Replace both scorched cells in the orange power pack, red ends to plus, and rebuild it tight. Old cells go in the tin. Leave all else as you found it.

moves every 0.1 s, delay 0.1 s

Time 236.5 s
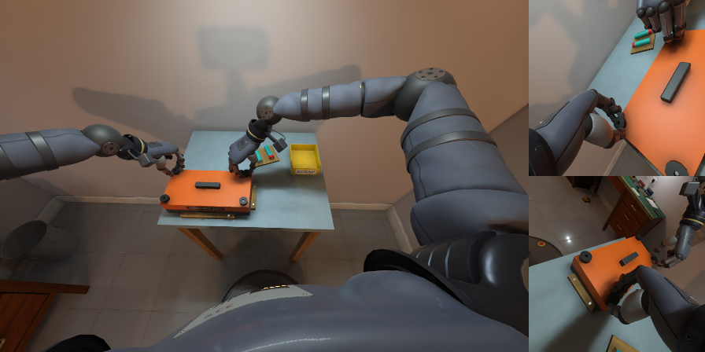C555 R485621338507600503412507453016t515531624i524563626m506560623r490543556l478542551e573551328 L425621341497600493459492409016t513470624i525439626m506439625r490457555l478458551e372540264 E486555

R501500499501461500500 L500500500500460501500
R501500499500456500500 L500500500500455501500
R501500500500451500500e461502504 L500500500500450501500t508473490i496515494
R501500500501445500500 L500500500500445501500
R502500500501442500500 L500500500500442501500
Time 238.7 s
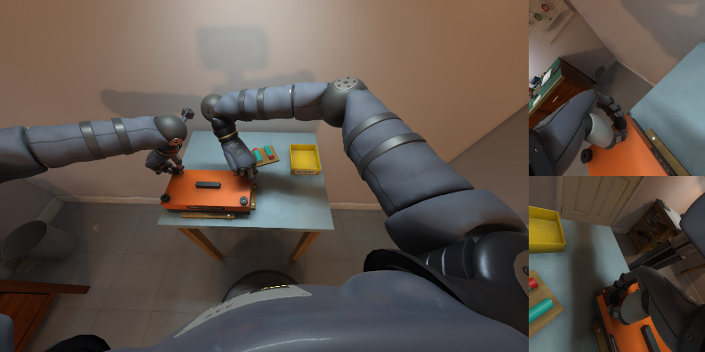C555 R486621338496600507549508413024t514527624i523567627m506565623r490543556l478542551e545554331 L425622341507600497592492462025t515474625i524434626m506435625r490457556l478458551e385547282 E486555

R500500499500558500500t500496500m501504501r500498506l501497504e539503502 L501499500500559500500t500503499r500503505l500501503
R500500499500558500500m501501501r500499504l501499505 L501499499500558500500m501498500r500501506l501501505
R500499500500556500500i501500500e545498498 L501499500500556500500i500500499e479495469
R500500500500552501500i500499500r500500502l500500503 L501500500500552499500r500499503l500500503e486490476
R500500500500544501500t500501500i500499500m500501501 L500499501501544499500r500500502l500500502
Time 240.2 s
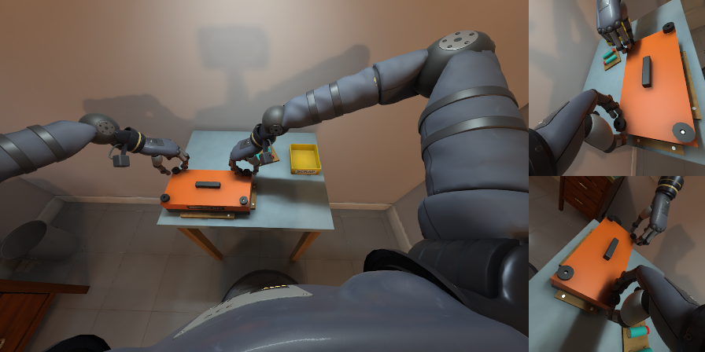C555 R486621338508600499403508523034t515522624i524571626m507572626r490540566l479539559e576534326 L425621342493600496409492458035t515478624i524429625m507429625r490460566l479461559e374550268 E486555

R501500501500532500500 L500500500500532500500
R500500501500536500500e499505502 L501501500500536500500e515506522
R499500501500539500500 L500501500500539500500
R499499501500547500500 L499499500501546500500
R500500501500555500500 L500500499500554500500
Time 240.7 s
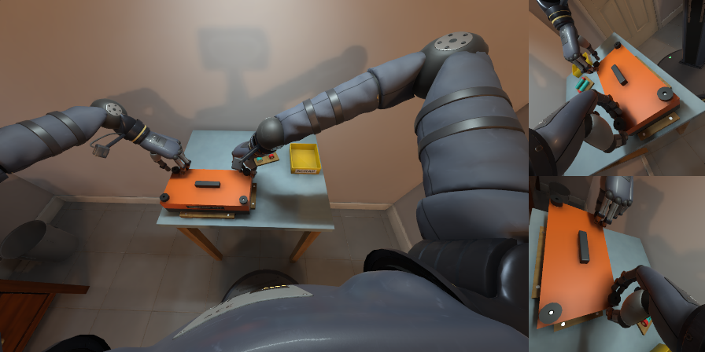C555 R486620338505600493437508577034t515522624i524571626m507572626r490540566l479539559e572538328 L425620342493600502403492523035t515478624i524429625m507429625r490460566l479461559e382553280 E486555

R500500500500558500500e460511509 L500501499500558501500e533499534
R500500500500559499500 L500501500500559501500
R500500499500559499500e455511504 L499500500500559501500e530494524
R501501498500557499500 L499501499500556501500
R500500499500537499500 L499499500500537501500
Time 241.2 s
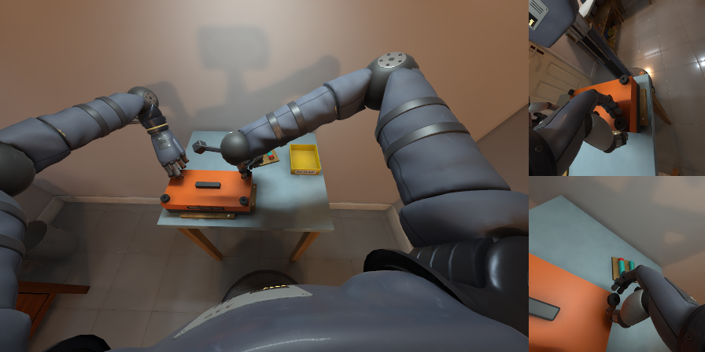C555 R486621338496600493538508592034t515522624i524571626m506572626r490540566l479539559e551545331 L425621341499600508474492596035t515478624i524429625m507429625r490460566l479461559e398553293 E486555

R500500499500514499500 L500499500500515501500
hold
hold
Rt500503500i500496500m500496500 L499500500500499500500t500498500i500502500m500503500
Rt500505500i500495500m500494500 Lt500496500i500504500m500505500
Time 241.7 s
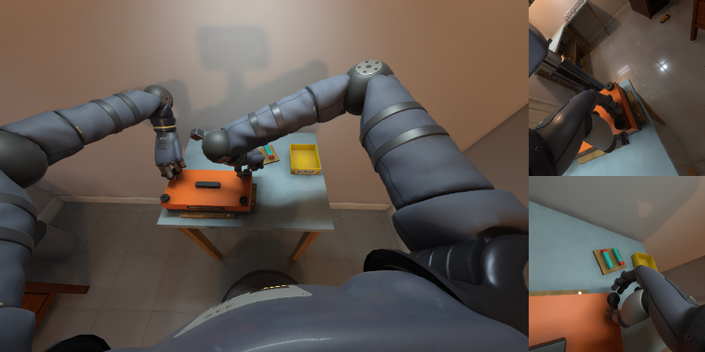C555 R486621338496600494558507581034t515523624i524571626m506572626r490540566l479539559e549547331 L425621341500600508496492600035t515478624i524429625m507429625r490460566l479461559e399553294 E486555

Ri500494500m500494500
Rt500504500i500494500m500494500 Li500504500m500505500
Rt500504500i500494500m500494500 L501500500500499500500t500497500i500504500m500505500
R500500500500499500500t500504500i500499500m500494500 Li500504500m500505500
Rt500503499i500497499m500497499 L500500500t500497500i500504500m499500500
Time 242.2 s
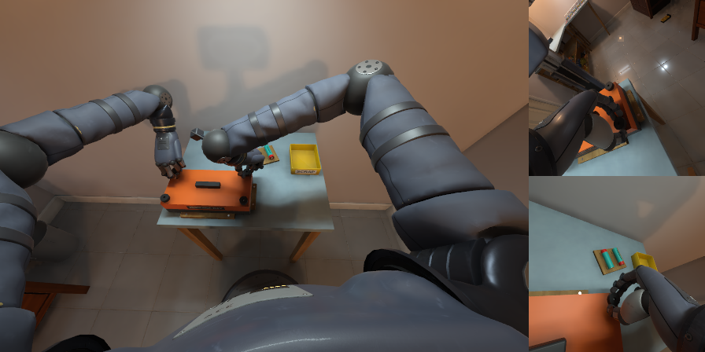C555 R486621338496600494558507581020t515528625i524564626m507563626r490540566l479539559e549547331 L425621341500600508495492600023t515473624i524435625m507436625r490460566l479461559e399553294 E486555

R500501499500499500500t501511497i499493498m499495497r500500498l500500498 L500500500500499500500t500497500i500499500
R500501499500497500500t501515495i498490497m499493496r500500497 L500500500500497500500t500501500i499500500m500501499
R500500500500494500500t501514496r500500497l501500497 L500500500500495500500t500494499i499504499m500505499r500500499
R500500500500487500500t501514496m500492497r500500497 L500500500500487500500t501486496i499509498m500509497r500500497l501499498e497498498
R500500500500477500500t501515496i499490497r500500497l501501498 L500500500500476500500t501484495i499509497m500509496
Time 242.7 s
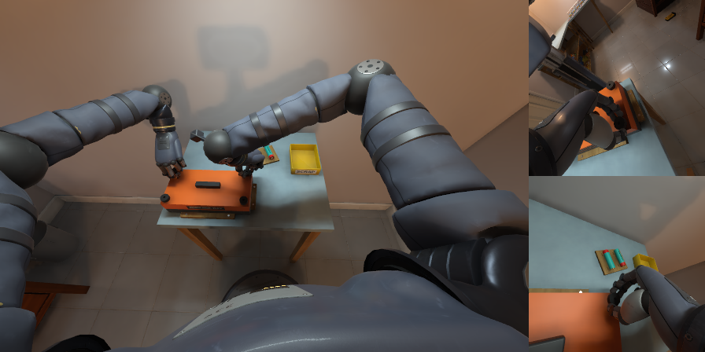C555 R486621338496600494551507586017t516530624i524563626m506562625r490540563l479539557e551546331 L425621341499600508489492599020t515471624i523436625m506438625r490460565l479461559e399553293 E486555

R500500500499462501500r500500497l500500498e526488499 L500500500500462500500t502488496i499506498m500506497r500500497l501500497
R499500500499449500500t501516495r500500497l500500498 L501500500500449500500t502488497i499506498r500500497l500500498
R499500499500443500500t501518495m500492497l500500498e541489495 L500499500501443500500t503487497i499507498r500500497l500500498e470501475
R499500499500443500500t501520494i498489497r500501497l500501498 L500499500501443500500t503485496i499508498m499507498r500500497l500500498
R500500499500445501500t501521493i498489496m500490496l500501498e536491492 L500499500500445500500t503483495i499509498m499508497r500500497l500499498e468497468
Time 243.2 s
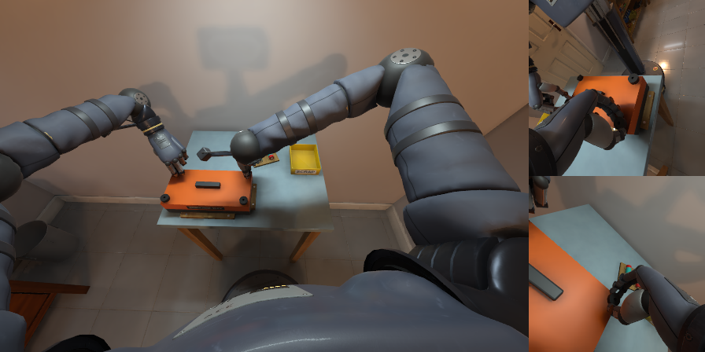C555 R486621338503600492471508595017t516530624i524562625m506561625r490540559l479540553e568540329 L425621342493600505419492558018t514470624i524437625m506438625r490460561l479461555e386554283 E486555

R500500498500448501500l500501498 L500499500500448499500t503482494i498509497m500509496l500499498
R500500498500456500500r500501499e513484494 L500499500501456499500t504480494i498511497m500511496r500499498l500499498e476493471
R500500498499465500500i497488496l500501499 L500499499501465500500l500499498
R500500499499470500500e497484497 L500499499501470500500
R500500499499472500500t501520493r500501499 L500500499500472500500r500499499l500499499
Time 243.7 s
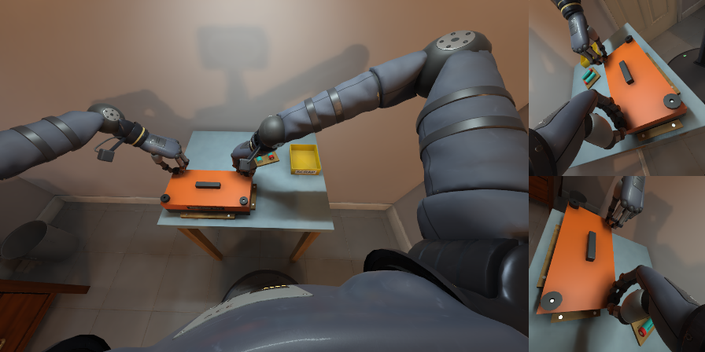C555 R486621338507600497410508544016t515531624i524562625m506562625r490542557l478542551e575533326 L425621342492600498402492480017t515470624i524437625m506439625r490460557l478459552e375551270 E486555

R500500499500472500500e504508501 L500500499500472500500e493488486
R500500499500472501500e510527503 L500500499500472500500
R501500499500472501500 L501500499500472500500m500510496r499499499e497479492
R501500499500471500500 L501500499500472501500
R501500499500470499500 L500500499500472501500
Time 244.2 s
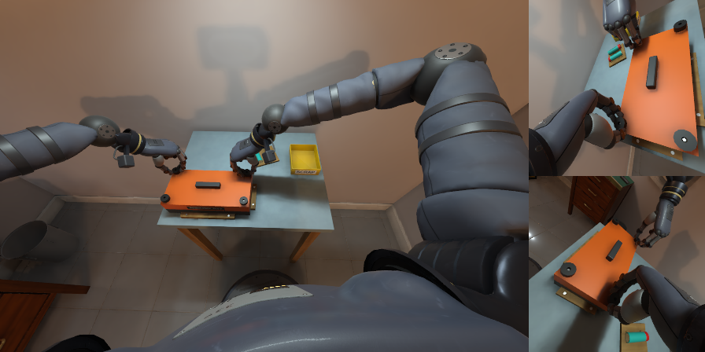C555 R486621338507600500400507494017t515530624i524562625m506562625r490542556l478542551e578543326 L425621342495600495426492433017t515471624i524438625m506440625r490458556l478458551e372542265 E486555

R500500499500469500500 L500500498500471500500e501485498
R501500499500469500500 L501500498500470500500e499499498
R501500499501469500500 L501500498500468501500e498510499
R501500499501465500500 L501500499500465501500
R501500499500461500500 L501500499500461501500
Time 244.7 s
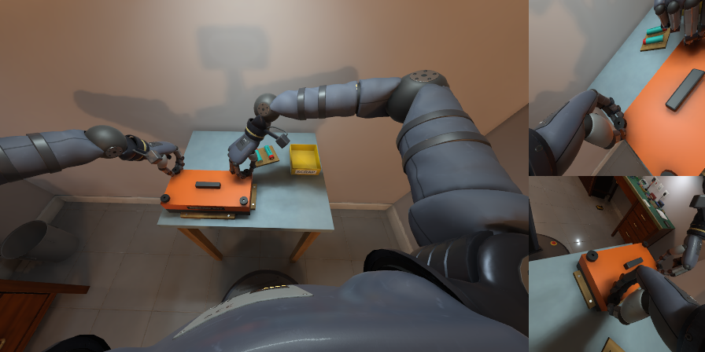C555 R486621338506600505420508440017t515530624i524562625m506562625r490542556l478542551e571552329 L425621342498600492474492404017t515470624i524438625m507439625r490458556l478458551e372542264 E486555

R501500499500458500500e467505505 L501500499500458501500
R501500500500452500500 L501500499499452500500
R501500500501445500500e458501502 L501500499499445500500e521501531
R501500500501442500500 L501500499500442501500
R502500500501442499500e460496498 L501500499500442502500e531505537
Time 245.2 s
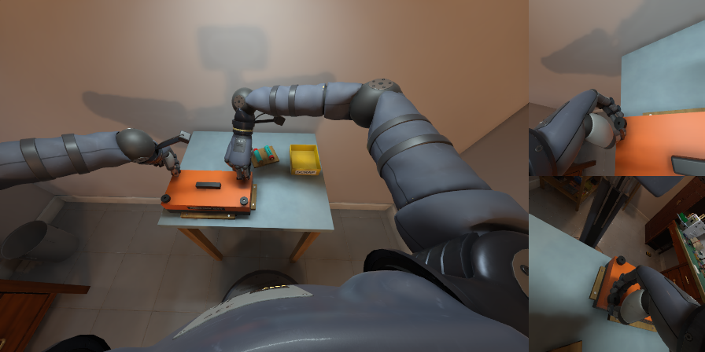C555 R486621338499600508497508400017t515530624i524562625m506561625r490542556l478542551e551554331 L425621342506600494558492419017t515470624i524438625m507439625r490458556l478458551e380544276 E486555

R501500500500442499500 L501500500499442501500t505479493r500499500
R501500501500446499500e473493498 L502500500499446500500e527510528
R501500501500466500500 L502500500499466501500
L502500500499487501500
R500499500501498500500
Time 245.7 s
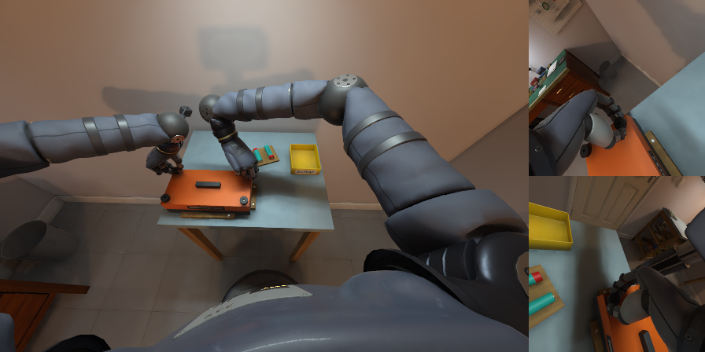C555 R486621338494600505572508431017t515530624i524562625m506561625r490542556l478542551e540552330 L425621341508600500599492490017t515470624i524438625m507439625r490457556l478458551e391547287 E486555

hold
Rt500516495i499491497m500493497 Lt503484495i499509497m499508496
R500500500500501500500t500505499i500497499m500498499 L501500501500502500500t501495499i500503499m500503499
R500500500500503500500t500499500i500501500m500501500 L501500501500504500500t500501500i500499500m500499500
R501500500500510500500t500498500i499502500m500502500 L501500501499510500500t500502500i499498500m500498500
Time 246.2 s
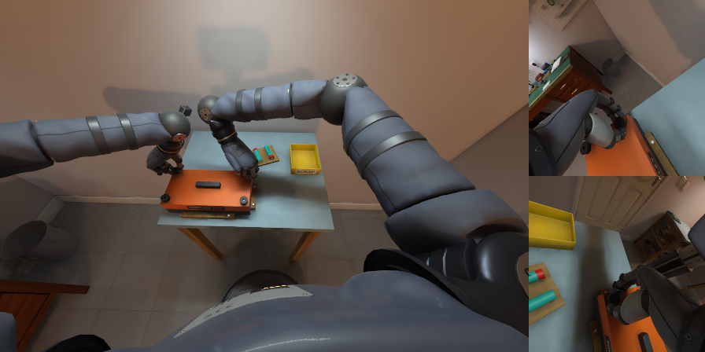C555 R486621338494600505572508431018t516529624i525563626m506562626r490542556l478542551e540552330 L425621341508600500599492489019t515471624i524437626m506439625r490457556l478458551e390547287 E486555

R500500500500520500500t500497500i499503500m500503500 L501500501499520500500t500503500i499497500m500497500
R500500500500536500500t500496500i499504500m500504500e516503502 L501500501500537500500t500504500i500496500m500496500e484492484
R500500500500551500500t500494500i500507500m500508500r500500503l501498504 L501500501500551500500t500505500i500494500m501490500r500501502l501502502
R500500500500558500500t500496500i500505500m500506500r500499504l500499503e536503503 L501500500500558500500r500502506l500501503e472492468
R500500500500558501500r500498507l501498505 L501499499500559500500m500496500r500502506l500502506
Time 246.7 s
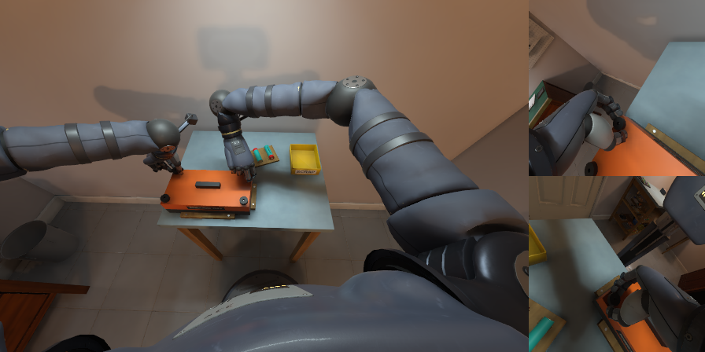C555 R486621338499600508517508402032t515523624i524570626m506569626r490542558l478541553e551554331 L425621342506600495574492433032t515476624i524430626m507430625r490458557l478459552e380543277 E486555

R500499500500557501500r500499504l500500503e545498499 L501499499500557500500r500500502
R500500500500554501500r500500503l500500503 L500500499500554500500r500500502l500500503e483495473
R500500500500547501500r500500502l500500502 L500500500500547499500r500500502l501500502e490490481
R500500500500540501500 L500500501500540499500
R500499501500536500500r500500502l500500501e524488495 L500499501501536499500r500500502e498498495
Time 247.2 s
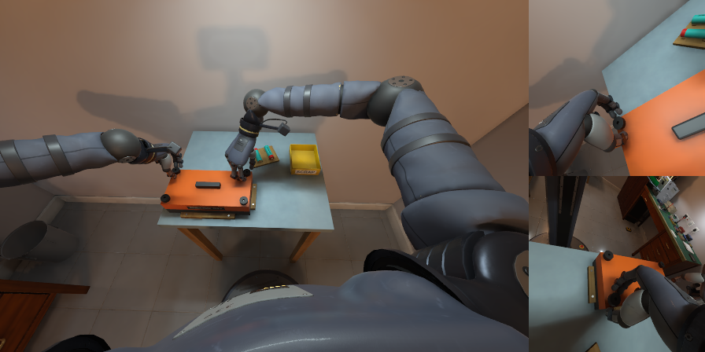C555 R486621338506600506429508430034t515522624i524571626m506571626r490541564l478540558e571552329 L425621341499600491486491401035t515478624i524429626m506428625r490459563l478461558e372540265 E486555

R500500500500534500500r500500502l500500501 L500499500501534500500r500500502l500500501
R499500500500532500500e515478495 L499500500500533500500
R500500500500532500500l501499501 L499500500500532500500r500500501e500508502
R500499500500532500500 L500500499500532500500
R500499500500530501500 L501500499500531500500
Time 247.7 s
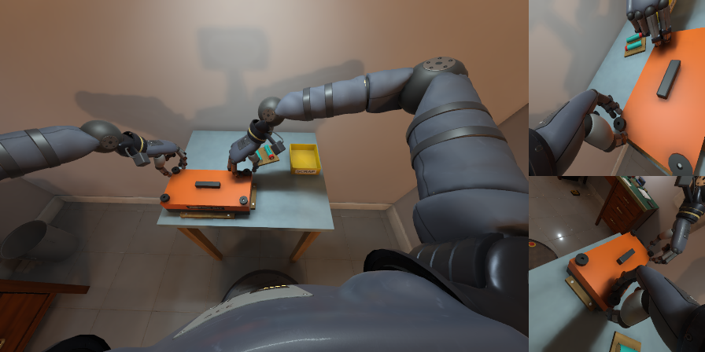C555 R486621338508600501401508485034t515522624i524571626m506571626r490541566l479539559e577540327 L425621342494600494432492427035t515478624i524429626m506428625r490459566l478461559e372543265 E486555

R500500500500528501500e492468496 L501501499500529499500
R500500500500527500500e492477497 L500500500500527499500
R500500499499527499500e501497499 L500500500500527500500
R500500499499529499500e506514502 L500500500501529500500
R501500501500533500500 L501500500500533500500
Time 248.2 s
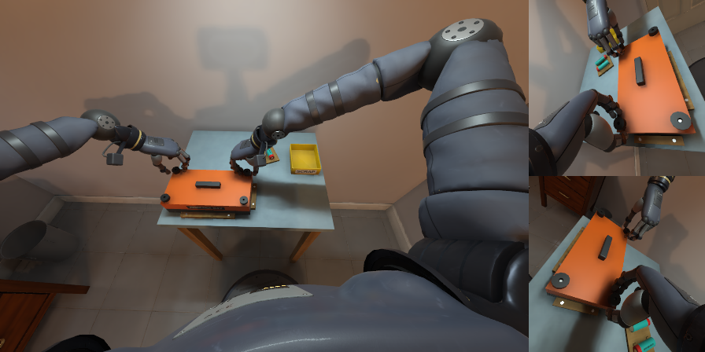C555 R486621338508600497407509536034t515522624i524571626m506571626r490541566l479539559e576534326 L425621342493600498404492472035t515478624i524429626m506428625r490460566l478461559e375550270 E486555

R501500502501537501500 L501500500500536501500
R499500501501541500500 L500500499500540501500e520504524
R499499501500549500500 L499500499500548500500
R499499501500556500500e465508508 L499500500500556500500e532502533
R500500500500559500500 L500501500500559500500
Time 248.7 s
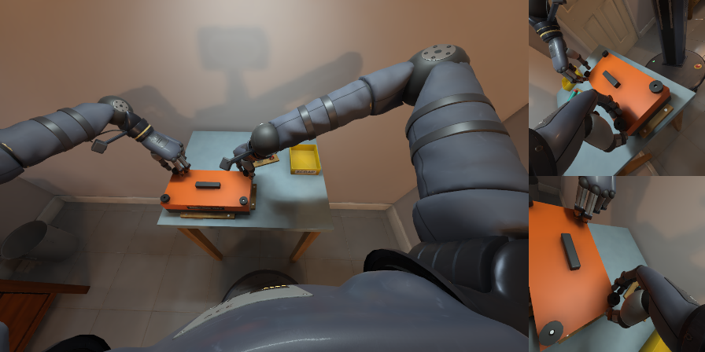C555 R486621338503600492460508591034t515522624i524571626m506571626r490541566l479539559e568541329 L425621341493600504412492547035t515478624i524429626m506428625r490460566l478461559e387554284 E486555

R501500500500559499500e453510505 L500500500500559501500e533497526
R501501499500559499500 L499500500500559501500
R500500499500552499500e464511501 L499499500500552501500
R500500498500530499500 L499500500500530501500
R500500499
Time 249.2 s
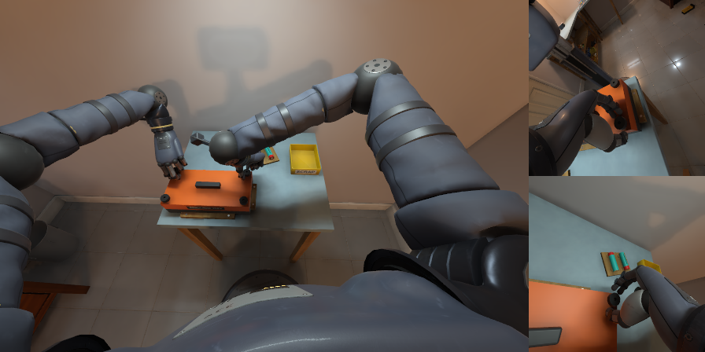C555 R486621338495600494555508583034t515522624i524571626m506571626r490541566l479539559e549547331 L425621341500600508493492599035t515478624i524429626m506428625r490460566l478461559e399552294 E486555

hold
R500500500499500500500
R500500500
hold
Rt500505500i500494500m500494500 Lt500496500i500506500m500505500
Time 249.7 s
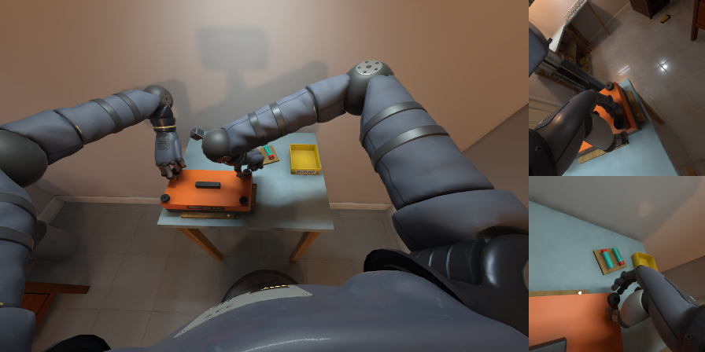C555 R486621338495600493558508581034t515522624i524571626m506571626r490541566l479539559e549547331 L425621342499600508496492600035t515478624i524429626m506428625r490460566l478461559e399552294 E486555

hold
Rt500505500i500494500m500494500 Lt500496500i500506500m500505500
Rt500504500i500494500m500494500 Lt500496500i500506500m500505500
Rt500504500i500494500m500494500 L500500499500499500500i500506500m500505500
R500500500500499500500t500504500i500499499m500499499 Lt500496500i500501499m500505500
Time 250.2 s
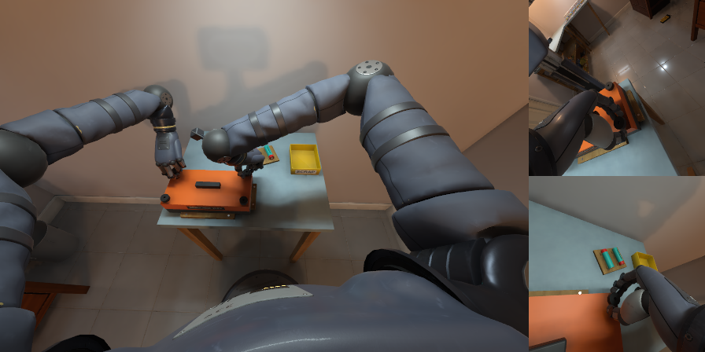C555 R486621338496600493558508581021t515528624i524563626m506564626r490541566l479539559e549547331 L425621341499600508496492600022t515472624i524436626m506436626r490460566l478461559e399552294 E486555

Rt500506499i499496499m500496498 L500500500t500501500m500506500
R500500499500499500500t501514496i499492498m500493497r500500497l500500498 Lt500495499i499506499m500503499
R500500500500499500500t502520493i498488496m500488495 L500500500500499500500t501488497i499510498m500505497r500500498l501500498
R500500500500497500500t501520493i498488496r500500497l501500497 L500500501500497500500t501482495i499512497m499508496r500500497
R500500500500493500500t501521493i498487496m499487495r500500497 L500500501500493500500m499508496r500500497l501500497
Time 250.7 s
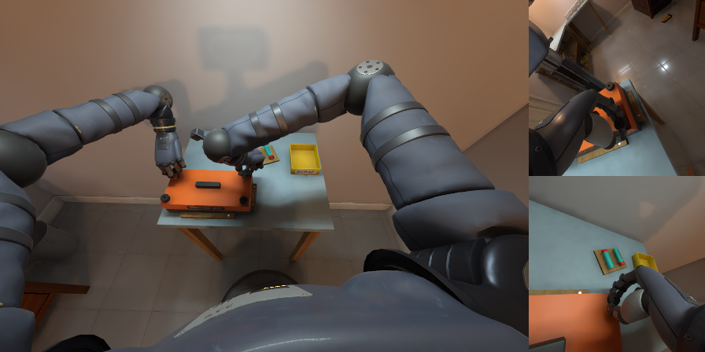C555 R486621338496600493556508582017t516530624i524562626m507563625r490541564l479539558e549547331 L425621341499600508494492600019t515472624i524438626m507438625r490460564l479461558e399553294 E486555

R500500500500485500500t500517495i499490497m499490496l501501497 L500500500500485500500t502485496i498510497m499507497r500500497e495499496
R499500500500474500500t500515496i499491498m499491497r499500497 L500500500500474500500r500500497l501500498
R499499500500459500500l500500498e527488499 L500500501500459500500t504485496r500500497l500500498
R499500500500447501500i498492497r500500497l500500498 L501500501501447500500t504484495r500500497l500500498
R499500499500443501500t501517495i498492497l500500498e543489495 L500500501501443500500i498510497m500507497l500500498e468500473
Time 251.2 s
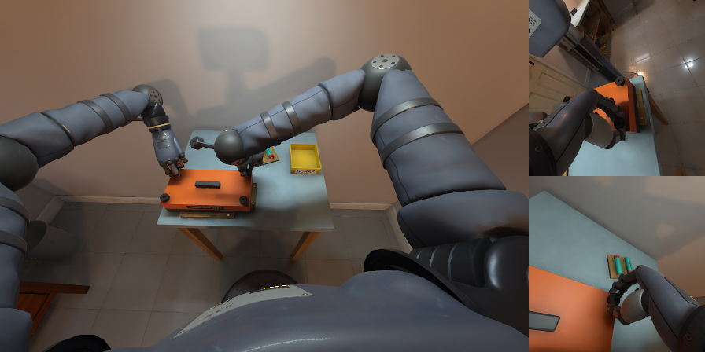C555 R486621338500600492509508599017t515529624i525561626m506562626r490540560l479540554e561543330 L425621341495600506447492584018t514471624i524438626m506439625r490460560l479461555e392554289 E486555

R500500498500443500500t501519494i498491497m500490496r500501498l500501498 L500500500500443499500t503482494i498512496m500508496r500499497l500499498
R500500498500446500500t502521493i498489496m500489495e534491492 L500500500500446499500t503480493i497513496m500509496l500499498e468496467
R500500498499449500500t502522493r500501499l500501499 L500500500501449500500
R500500499499458500500r500501499l500501499e511482494 L500499500501457500500t504479493r500499499l500499499
R501500499500467501500i497488496m500488495 L500499500501466499500l500499499
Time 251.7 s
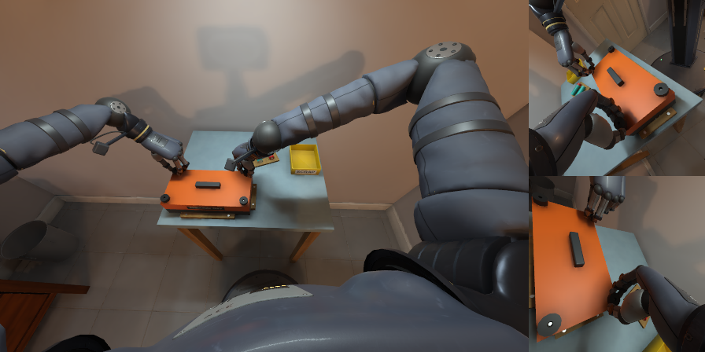C555 R486621338507600495422508562017t516530624i525561626m506562626r490541557l478541551e576536326 L425621342492600500400492501017t514471624i524438626m506439625r490459557l478459552e377552273 E486555

R501500499500471500500t501521493r499501499e502494498 L500500500500471500500t504482494i498511496m500507497r499498499l500499499e489491483
R501500499499472500500e497493499 L500500500500472500500t503486496i499510497m500505498
R500500499499472500500e502507501 L500499499500472500500
R500500499499472500500 L500499499500472500500t503485496
R501500499499471500500t501520493i498489496m499489495 L500500499500471500500t503484495m500506497e498478493
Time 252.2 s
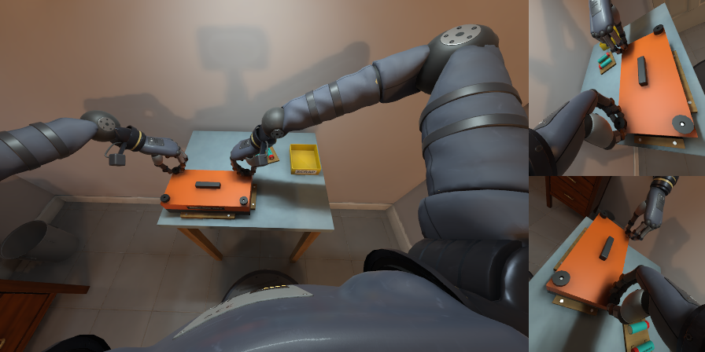C555 R486621338508600500401508512017t516530624i524561626m507562626r490542556l478541551e577538326 L425621342494600496415492448018t514471624i524438626m506439625r490457556l478458551e372546266 E486555

R501500499500471500500t500515495i499492497m499491496r500501499 L500500499500471501500t504482495i498511496m500507497
R501500499500470500500 L500499499500471501500
R501500499500470500500 L501500499500471500500e502485499
R501500499500470500500t500516495i498491497 L501500499500470500500t505480494i497512496m499508497e499499498
R501500500500469500500 L501500499499469500500t505479493m499509496e497514499
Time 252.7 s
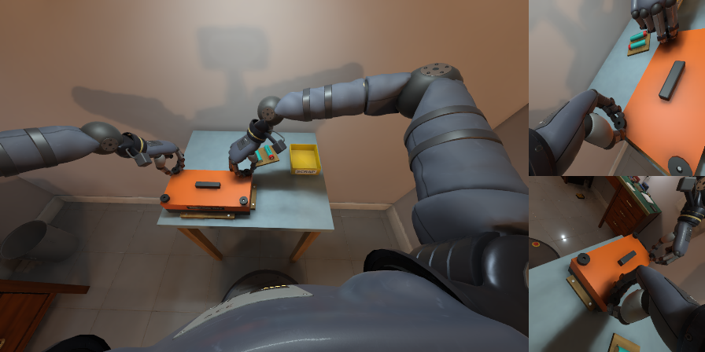C555 R486621338507600503409508459017t516530624i524561625m506562626r490543556l478541551e575549328 L425621341497600493453493412017t514471624i525439626m506439625r490457556l478458551e373537264 E486555

R501500500500465500500t501517494i498490497 L501500499499464500500e497518500
R501500500501459500500 L500500500500459501500t506479493
R501500500501454500500t500518494m500490496e465506504 L500500500500454501500
R501500500500448500500t500519494i498489497 L501500500499447501500
R501500500500444500500t500520494m500489496e456501502 L501500500499443501500
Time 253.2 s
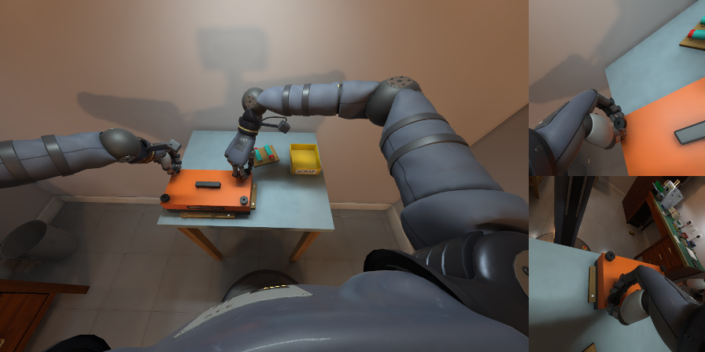C555 R486621338503600507461508408017t516530624i524562626m506562625r490543556l478541551e559554331 L425621341503600492525492404017t515471624i524438626m506439625r490457556l478458551e375543270 E486555

R501500500500442500500t500521493i498488496 L501500500500442501500
R501500501501442500500e461495498 L501500500500441501500e528507534
R501500501501442499500 L501500500499441500500
R501500501501451499500e476491498 L502500500499450500500e525508525
R500500501501473499500 L502500500499473501500
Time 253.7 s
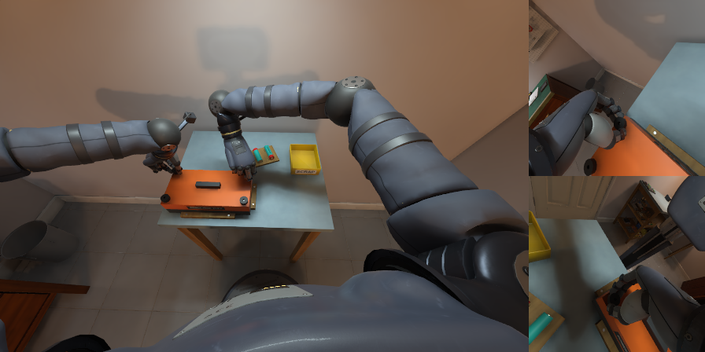C555 R486621338495600506561508421017t516529624i524561626m506562626r490543556l478541551e541552330 L425621341508600499597492475017t515471624i524438626m506439625r490457556l478458551e389547286 E486555

R500500500501491500500 L502500501499491501500
hold
L501500501
R500500500500501500500t500513496i499493498m500493497 L501500500499501499500t503487496i499508497m500505498
Rt500502500i500499500m500499500 Lt500498500i500501500m500501500
